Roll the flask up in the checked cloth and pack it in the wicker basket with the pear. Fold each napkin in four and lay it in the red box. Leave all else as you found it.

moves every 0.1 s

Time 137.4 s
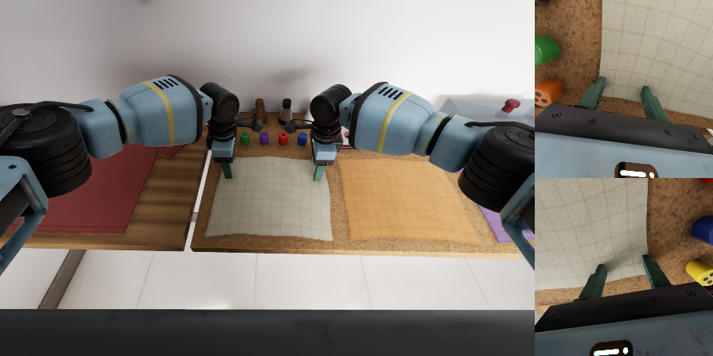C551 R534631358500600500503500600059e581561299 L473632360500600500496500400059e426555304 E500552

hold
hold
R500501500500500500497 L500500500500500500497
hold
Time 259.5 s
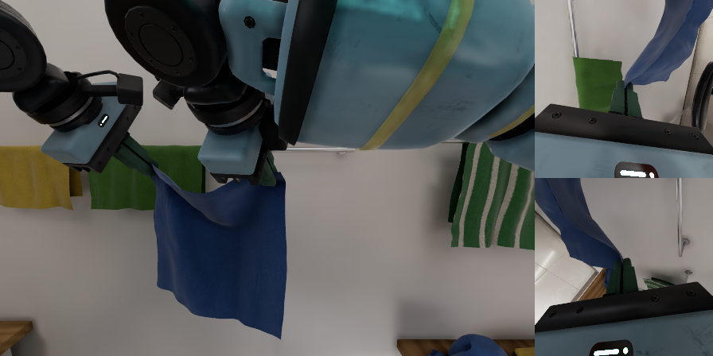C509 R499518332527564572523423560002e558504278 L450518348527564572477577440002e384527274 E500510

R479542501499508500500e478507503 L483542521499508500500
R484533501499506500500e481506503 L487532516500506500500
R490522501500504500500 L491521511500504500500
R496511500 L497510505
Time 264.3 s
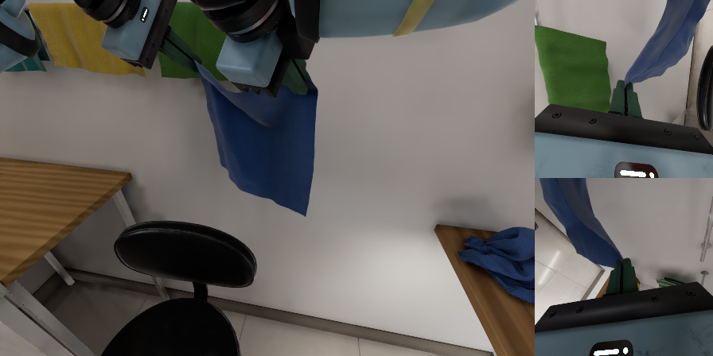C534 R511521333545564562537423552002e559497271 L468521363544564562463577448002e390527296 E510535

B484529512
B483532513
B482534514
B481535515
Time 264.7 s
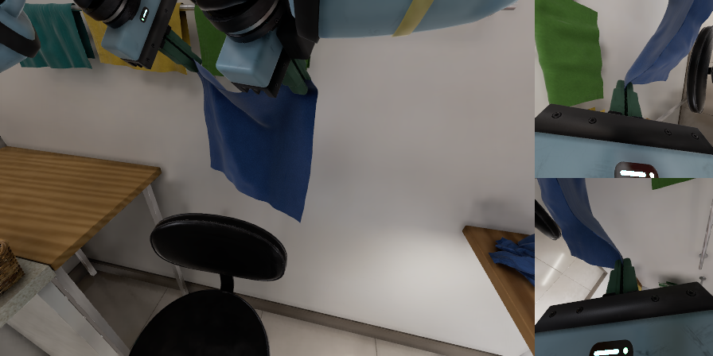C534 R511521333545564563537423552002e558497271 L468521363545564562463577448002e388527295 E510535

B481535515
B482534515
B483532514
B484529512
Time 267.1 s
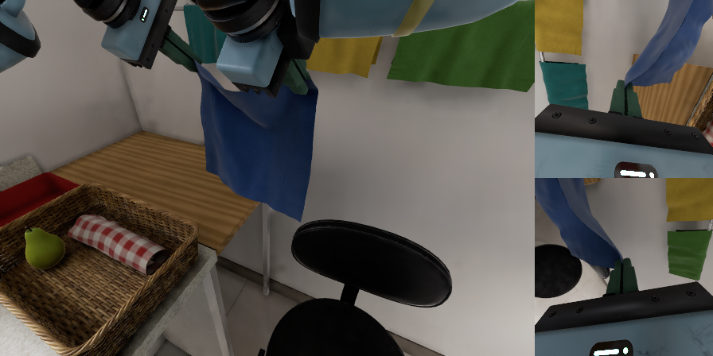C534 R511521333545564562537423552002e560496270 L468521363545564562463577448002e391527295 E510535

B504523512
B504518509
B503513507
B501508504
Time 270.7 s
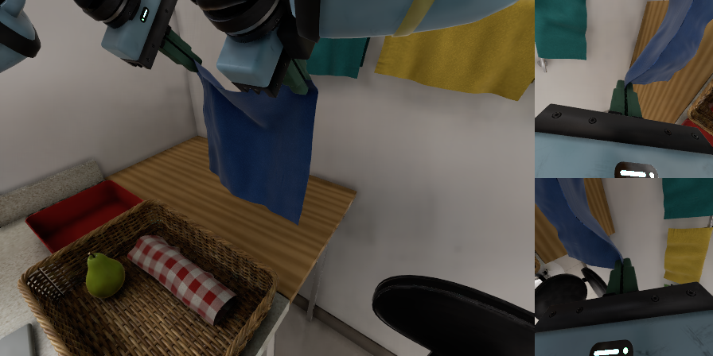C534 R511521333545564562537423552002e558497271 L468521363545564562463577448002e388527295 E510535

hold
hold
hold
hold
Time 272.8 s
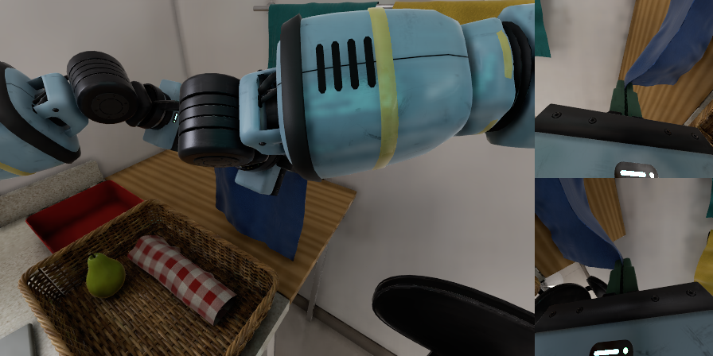C534 R513557338546560565535420549002e559508279 L470557369546560566465580451002e381545293 E510535

R508522511502500499500 L508522512501500499500
R508520513502500499500e502508504 L509520513501500499500e507507506
R509519514 L509519513502500499500e507506506
R510518514501500499500 L509518514
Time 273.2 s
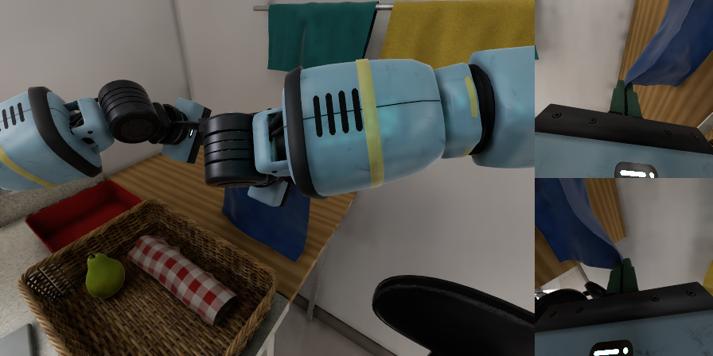C534 R516564343547558566534419548002e560512281 L473564374547558567466581453002e384548296 E510535

R511518515 L511518516501500499500
R512516516501499499500 L512516517501500499500
R512517517 L512517517501500499500
R511517517501500500500 L511517517
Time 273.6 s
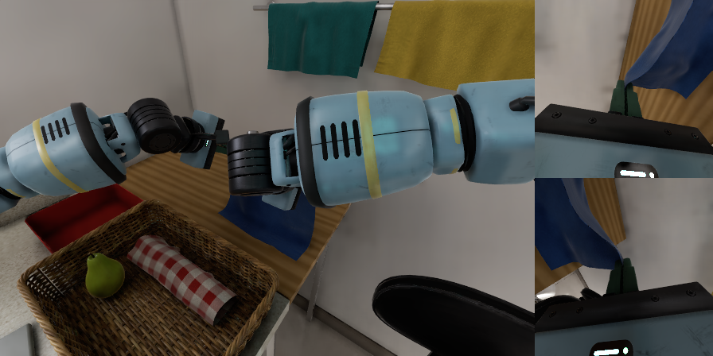C534 R522573351547557567533418547002e562517283 L479573382548557567467582454002e390552300 E510535

R511517516 L511517516501500499500
R511517516501500499500 L511517516
R511518515 L510517515
R510518515501499499500 L510518515501500500500
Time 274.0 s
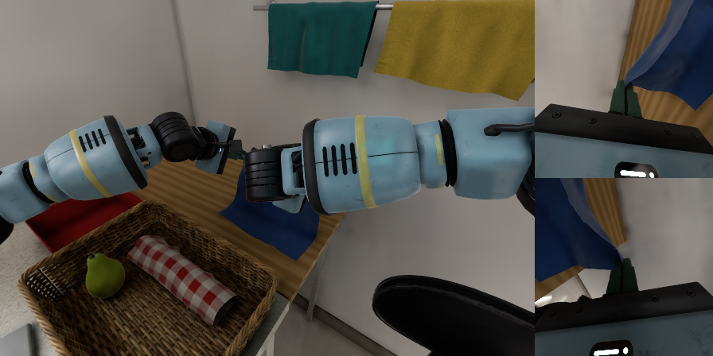C534 R527581358548555568532417545002e563523286 L484581388548556568468583455002e396556303 E510535

R511517515 L511517516
R510518515501500500500 L511518516501499499500
R511518515 L511517515
R511518515501500499500 L510518515501500499500
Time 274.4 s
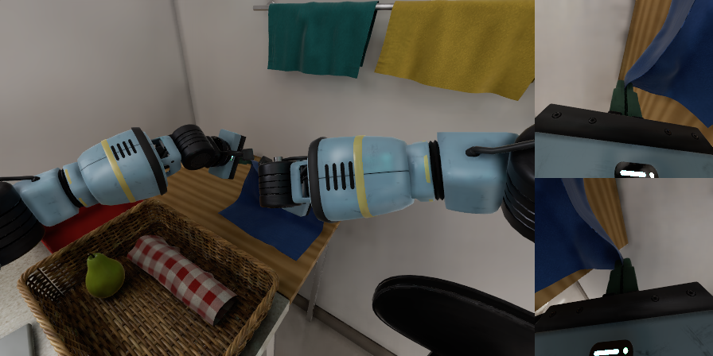C534 R532589365549554569531416544002e564530287 L489588395548554569469584456002e403560306 E510535

R510517515 L510517515
R509517515 L510517515
R509516514 L510515514
R507512510 L507512510501500500500
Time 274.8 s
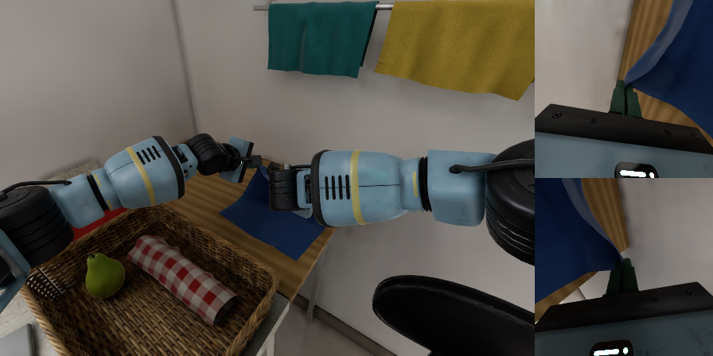C534 R536596371549554569531416544002e564536288 L493596401549554569469584456002e411563308 E510535

R504507506 L504507506
R502503502 L502503503
R500501500 Le501497501
hold
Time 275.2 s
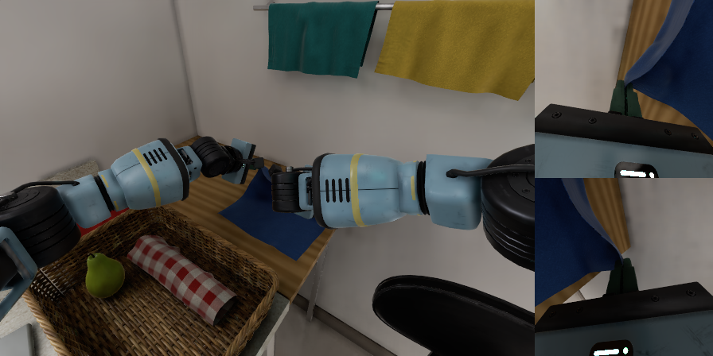C534 R537597372549554569531416544002e564538289 L494597403549553569469585457002e414564309 E510535

hold
R500500500501500500500
hold
hold
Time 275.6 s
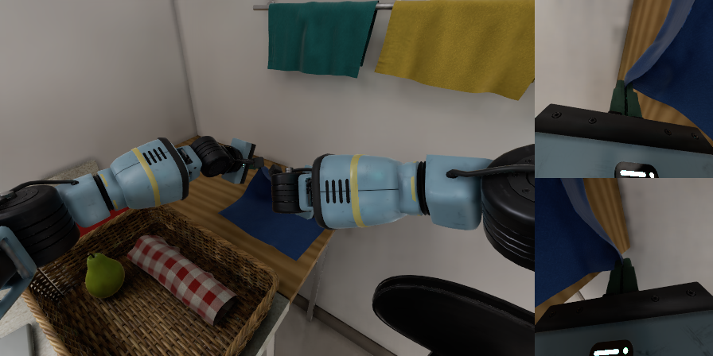C534 R537597372549553569531415543002e564538289 L494597403549553569469585457002e414563309 E510535

hold
R498501498499500500500 L497501498499500500500
R496502494498500501500 L495503495497500501500
R492504489496500503500 L491506490495500503500
R489506486494500504500 L488507487494500504500
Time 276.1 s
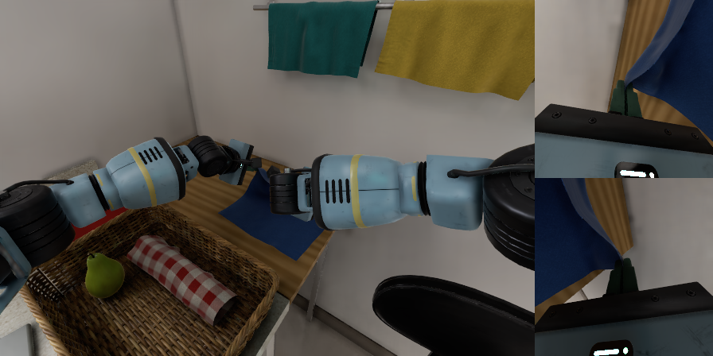C534 R535598370548556568533417546002e565538289 L492598400548557567467582453002e411563308 E510535

R487508483493500504500e500498499 L486509485493500505500
R487510482492500505500e501498499 L486510485492500506500
R487510483492500506500e501500500 L486510485491500506500
R488511483491500506500 L487512485491500506500
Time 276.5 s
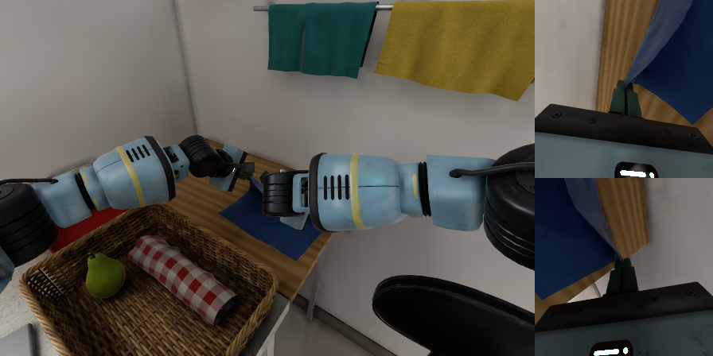C534 R529602362543567561539426555002e565538289 L485603394542568560461573444002e407561307 E510535

R487510483491500506500 L488511485491500506500
R487511482491500506500 L487511485491500506500
R488512483490500506500 L487512486491500506500
R488512484490500506500 L489514487491500506500
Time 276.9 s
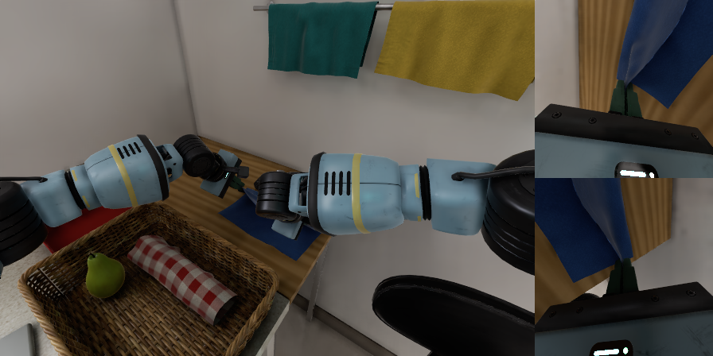C534 R523607355536578551545438564002e566540289 L480608388536579550455562436002e404560306 E510535

R489514485492500506500 L490515488492500506500
R490515486493500506500 L491516489493500505500
R491516488493500505500 L492517489493500505500
R492517490494500504500e497507501 L493517491494500504500
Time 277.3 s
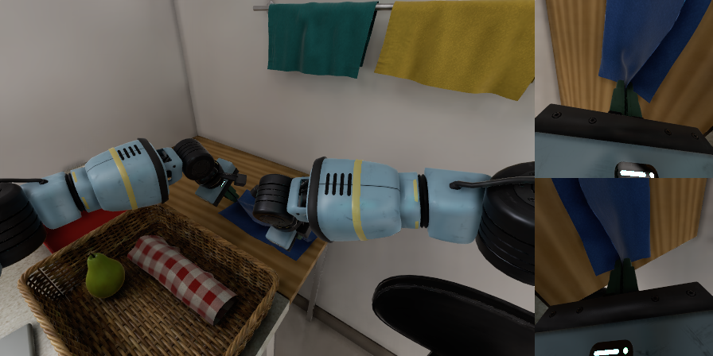C534 R519614349529587541550450571002e567544289 L475615382529587541450550429002e404560306 E510535

R494514493496500503500 L495514494496500503500
R496509495497500502500 L497509497498500502500
L499504498
hold
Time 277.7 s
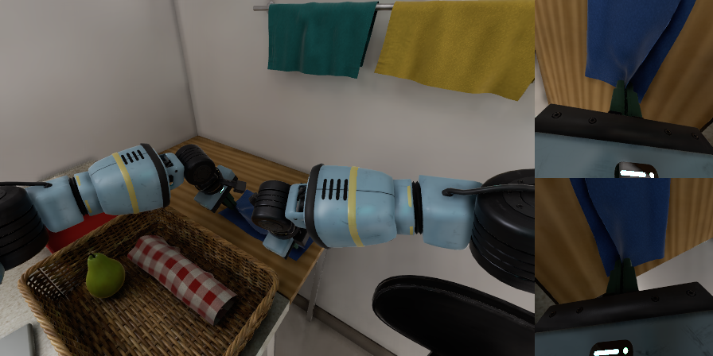C534 R517618346526589537551455573002e566545289 L474619380526589537448546427002e405562306 E510535

hold
hold
R500499500500500500512 L500499501499500500512
R500499500500500500526 L500498501499500500526
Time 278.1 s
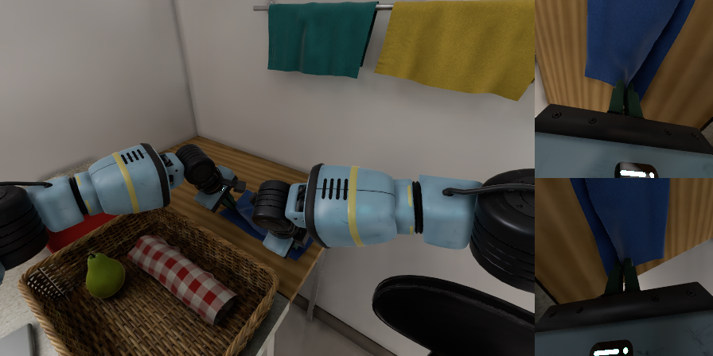C534 R517618346526589537551455573012e566545289 L474619381526589537448545427011e405561306 E510535

R500498500 L500497500
R500497500500500500510 L500497499500500500512
R499494499 L499494498
R498492497 L498492497
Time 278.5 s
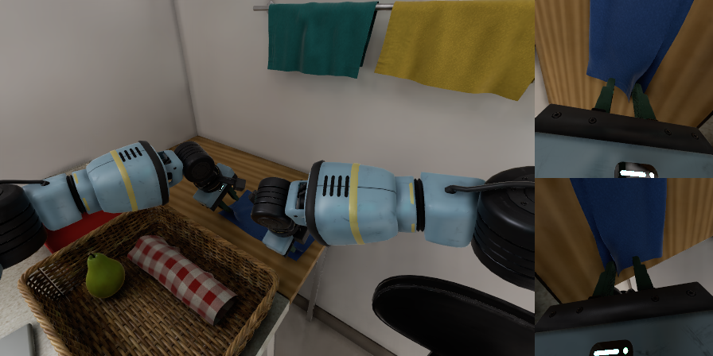C534 R516616346526589537551455573030e566545289 L474617380526589537449545427030e404561306 E510535

R498490496499500500500 L497490497
R497488495498500501504 L497488496499500501504
R497480494498500502500 L497482494497500502500e498486501
R498474493498500502500 L498478493496500502500
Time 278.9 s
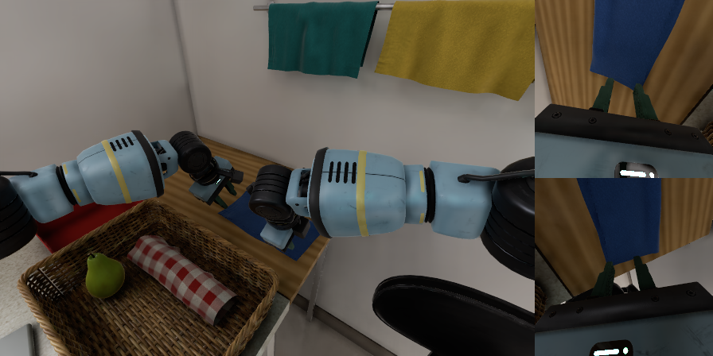C534 R515608343524591535552458574034e567541289 L472610378524591534448542426034e403557306 E510535

R503473495499500500500 L499481494496499502500
R509476498502500498504 L502490496496498503503
R515478500506500496500 L504494498496496503500
R522478500509500494500e513479494 L505495498495494502500
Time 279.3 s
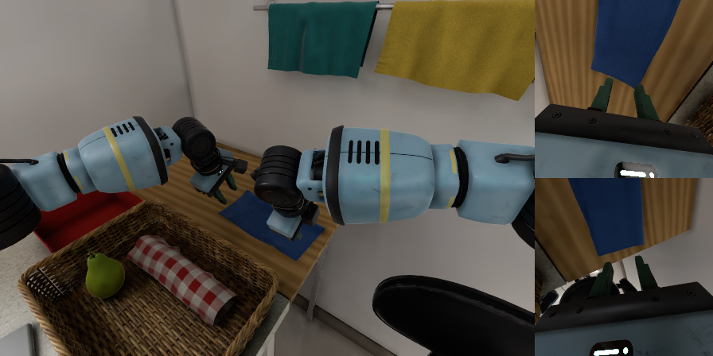C534 R520598342528587540550451572038e572535287 L473605376519594530450535421037e405553307 E510535

R526479500511500492500 L506495498495491502500
R529479501513500491503 L508494498496490502504
R532481501514500491500 L509496498495489502500
R534480501515501490500 L509496498495487502500
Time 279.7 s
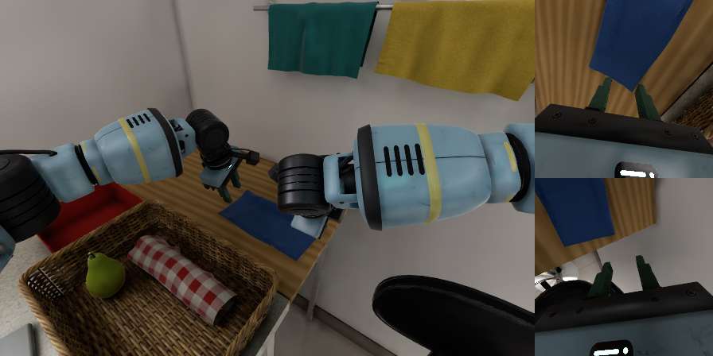C534 R533589343539573556542432560041e579526284 L477603375512596525462528412041e412551310 E510535

R534481501515501489500e512483491 L510497497495486502500
R533481501515500489504 L511497497496485501503
R531481501515500489500 L512497497496485501500
R530482501514500490500 L512498497496484501500
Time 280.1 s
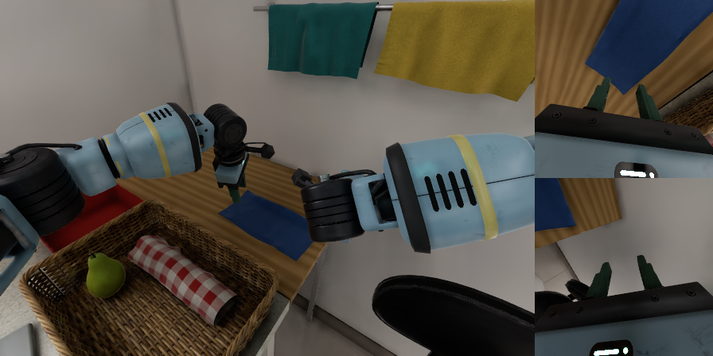C534 R548580343550551570529414542045e585520280 L482602374505598521483521404044e420550312 E510535

R527482501513500491500 L513498497496484501500
R525483500513500491500 L513499496496484501504
R523483500512500491500e506490493 L514499495497484500500
R523483501512500492500 L514499495498485500500
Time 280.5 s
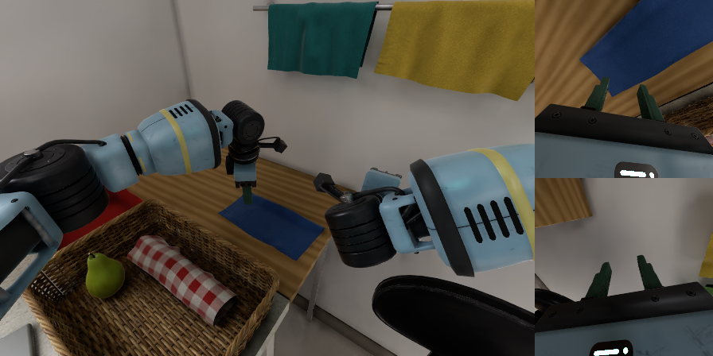C534 R559572343555530578517404524045e589516277 L487601372499599516508516402048e428549312 E510535

R522482501512500492500 L513499495498485500500e518496502
R522483501512501492500 L513499496498485500500e517495500
R522484501512501492500 L514500495499487500500
R522484500512500492500 L514501494499488500503
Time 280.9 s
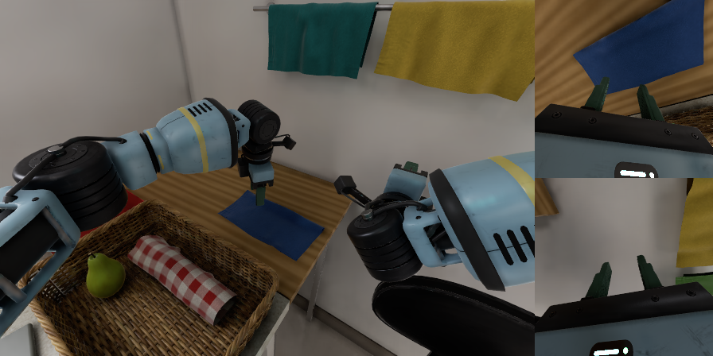C534 R569565343558508581505400506045e592514274 L494601370496599513528514405048e436548313 E510535

R521484500512500492500 L514502493499487500500
R521484501512500492500 L515502493500487500500
R521485501512500491500e510502496 L517503492500488500500
R520485500512500491500e515508496 L517504492500488499500
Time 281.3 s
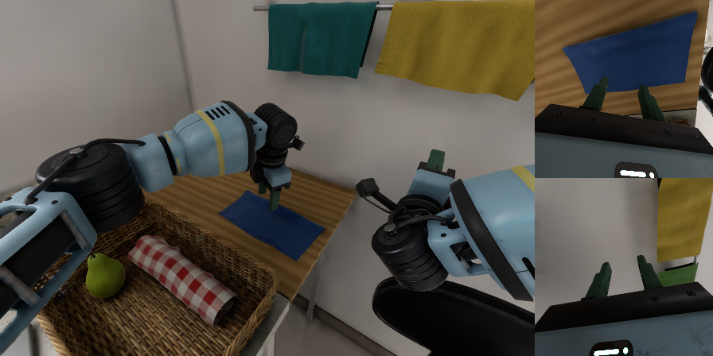C534 R578558343557485581492401488045e596514272 L501602366494599512546513412051e442548312 E510535

R520485500511500492500e518511495 L518505491500487499500
R520485500512500492500e518512495 L519505490500487500503
R519487500512500492500e516513496 L519507489499487500500
R519487501512500492500e514512496 L520507489499487500500
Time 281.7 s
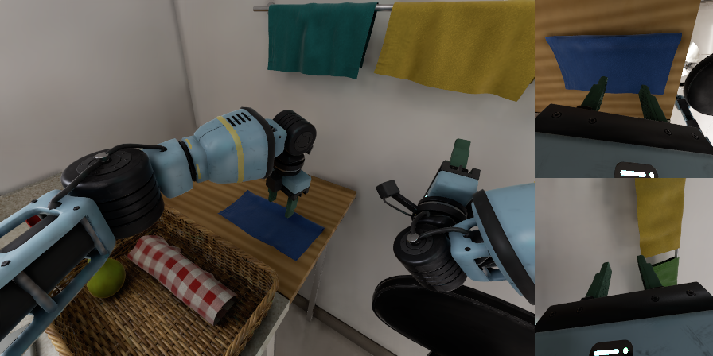C534 R586553343554467577481406473045e603519270 L508604363492599510561513422054e449550312 E510535

R519488501512500492500e514511496 L520509489499487500500
R518488500512500492500 L520508489500487500500
R517488500512500492500 L520507489500488500500
R515490500510500492500e517518493 L519507489500489499500
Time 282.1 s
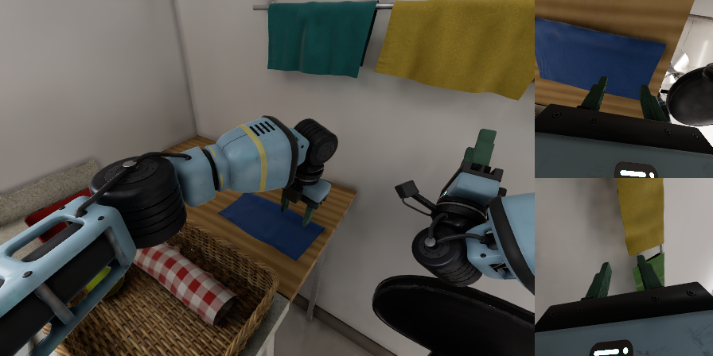C534 R594547343549447569470415456045e607522268 L516607357490599508575512436054e458551309 E510535

R511493500508500494500e518519493 L515506491500492499500
R508496500505500497500e509510496 L510504494500495500500
R503498500502500498500e503505499 L504503497500497500500
hold
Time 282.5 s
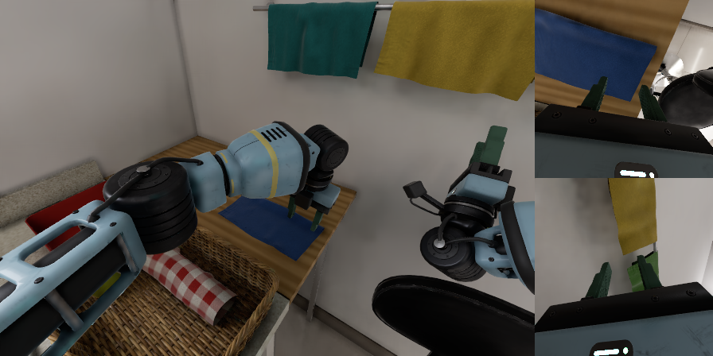C534 R597544343545438564464421450045e613528266 L521609355490599507581512443054e462553308 E510535

R499501500500500500500
hold
hold
hold
L501504499500501500500
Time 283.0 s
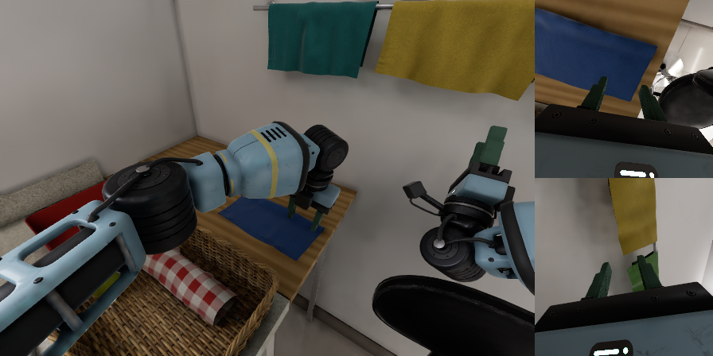C534 R597544343545438564464421450045e613528266 L521609354490599507581512443054e462553308 E510535

L502508498
L503513497500502500500
L504516497500503500500
L504518496500503501500
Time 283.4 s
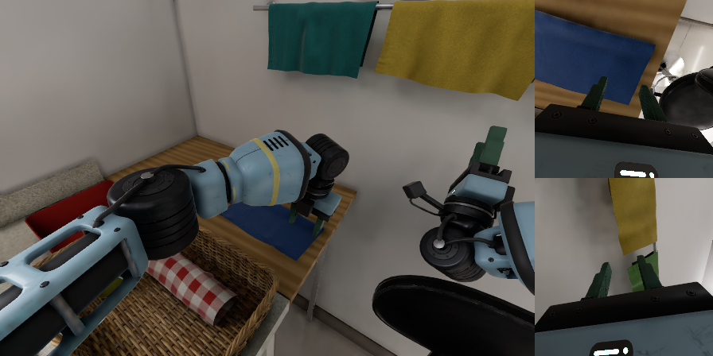C534 R597545343545438564464421450045e613528266 L522615353491599507579512440054e462556308 E510535

L503517497500502500500
L502515498
L500513499500501500500
L500510500
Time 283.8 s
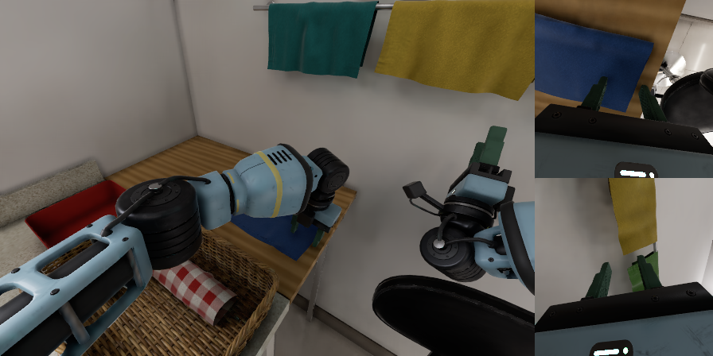C534 R597544343545438564464421450045e613528266 L523621352491599507578512439054e463559307 E510535

L501508500
L501506500
Le502499499
R501501501 L500505500
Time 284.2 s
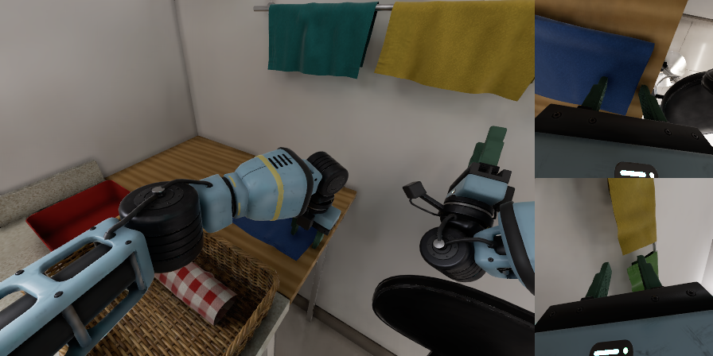C534 R597544343545438564464421450045e613528267 L523623353491599508578512438053e464560307 E510535

hold
hold
hold
L500504501500499501494
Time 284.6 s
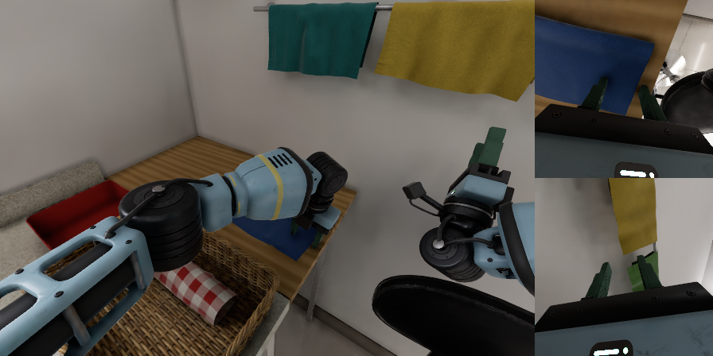C534 R597545344545438564464421450045e613528267 L523623353491599507578511438054e464560307 E510535

L499503501501499501488
L496503504
L494503505501500501493
L494503505
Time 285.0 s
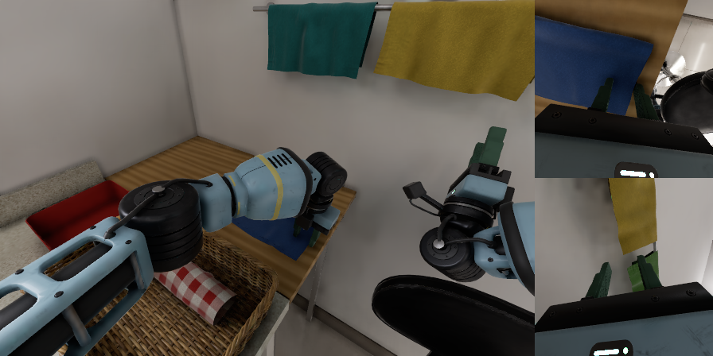C534 R597545344545438564464421450045e613528266 L523623353491599507578511438036e464560307 E510535

L494503504501500501493
L494503504
L494503504
hold
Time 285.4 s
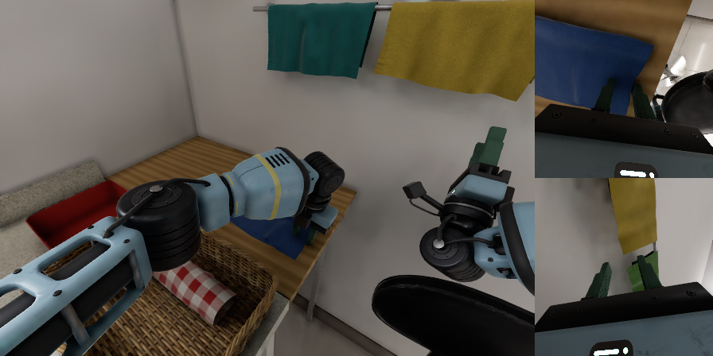C534 R597545344545438564464421450045e612528267 L522624353491599507578511438031e463560307 E510535

hold
hold
L496502503500499501509
L496501504500499501519
L495501504
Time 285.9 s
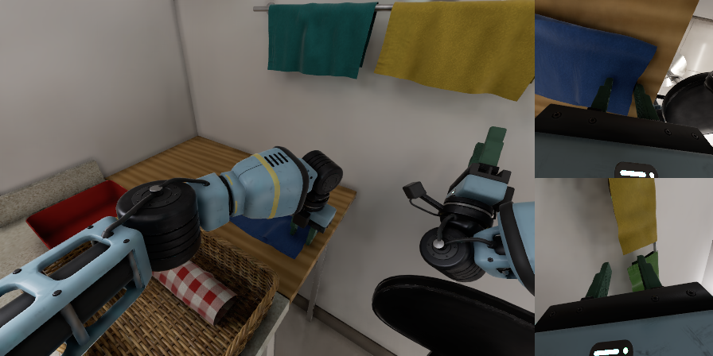C534 R597545344545438564464421450045e613528267 L521623354491599507578511439037e463560307 E510535

L498501502500501499500
L499502501499500498500
L499503501498500497500
L500504501497500496500
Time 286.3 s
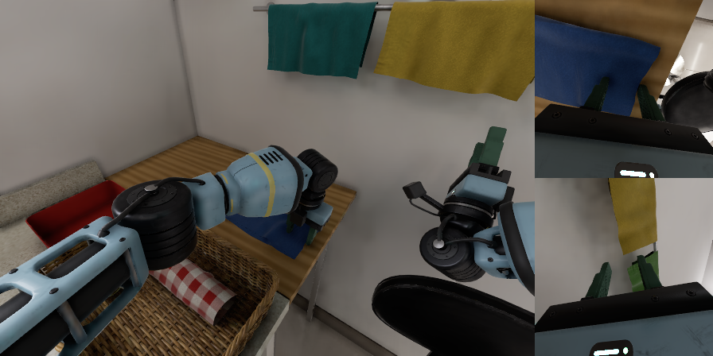C534 R597545344545438564464421450045e612528267 L520623355493600506578509438049e461560308 E510535

L500504501497500497500
hold
L500503500500500499500
hold
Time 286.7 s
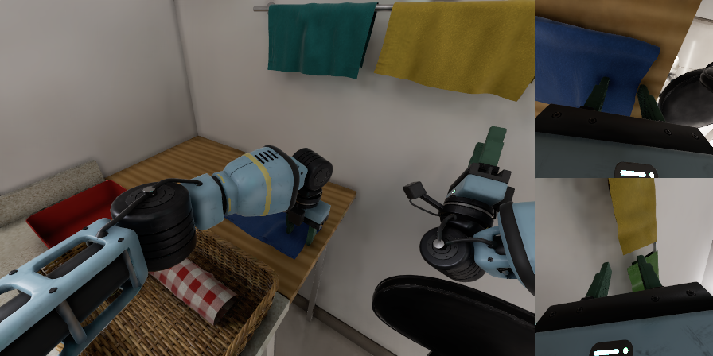C534 R597545344545438564464421450045e613528267 L520624355498600502578503438049e460561308 E510535

hold
L499502501500500501495
L498502502500500501490
L496502503
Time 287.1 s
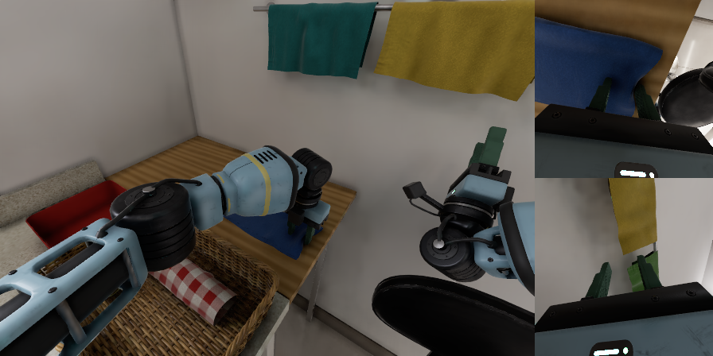C534 R597545344545438564464421450045e613528267 L520624355498600502578503438040e460561308 E510535

L495503504501499500492
hold
L496503502500500501493
L496503503
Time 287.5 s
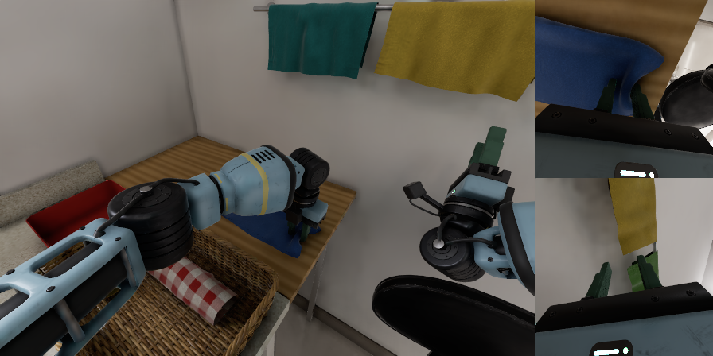C534 R597545344545438564464421450045e613528267 L519624356498600503579503438027e460561308 E510535

L498503502
hold
L498503501
hold
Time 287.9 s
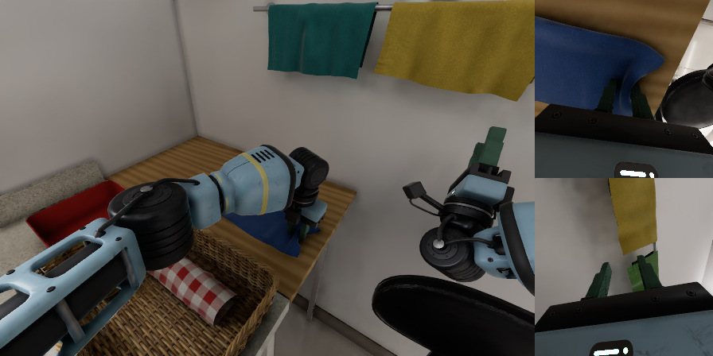C534 R597545344545438564464421450045e613528267 L519624356497600502578504438026e460561308 E510535

hold
L497503502500500500495
L496503503500500500490
L496503503500500500490
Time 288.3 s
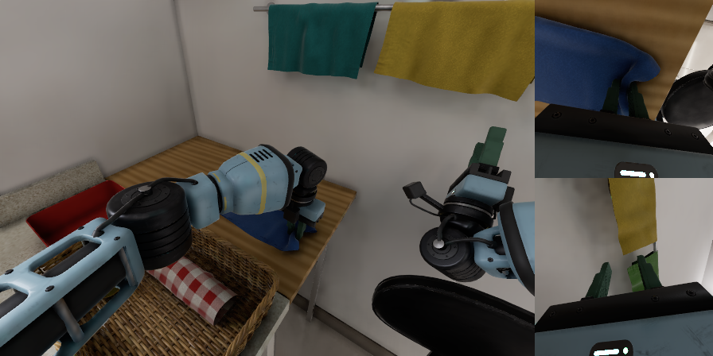C534 R597545344545438564464421450045e613528267 L518624357497600503578504438014e459561308 E510535

L498503502500500500492
L497503502500500500493
L497503502
L497503502
